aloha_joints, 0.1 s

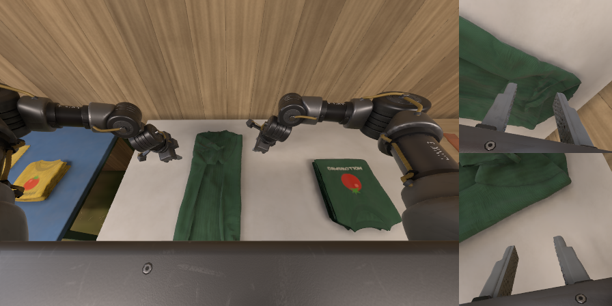R joints 80 27 -97 104 -65 -31 89, 565 -129 186, 39 16 -91, 88 -34 32, 46. L joints 91 42 -116 117 -49 -28 85, 522 235 184, 38 -16 -91, 89 34 31, 47. Torso joints 865. Base. Head 0 55. Camera 122 0 750, 57 0 -82, 0 -100 0
[1.592, 0.732, -2.029, 2.035, -0.858, -0.492, 1.483, 0.42, 1.403, 0.468, -1.689, 1.811, -1.131, -0.539, 1.554, 0.42, 0.865, 0.000, 0.000, 0.000, -0.001, 0.961]

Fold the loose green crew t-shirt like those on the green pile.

[1.565, 0.711, -1.969, 1.870, -0.802, -0.449, 1.609, 0.42, 1.378, 0.442, -1.636, 1.684, -1.068, -0.554, 1.680, 0.42, 0.864, 0.000, 0.000, 0.000, -0.001, 0.961]
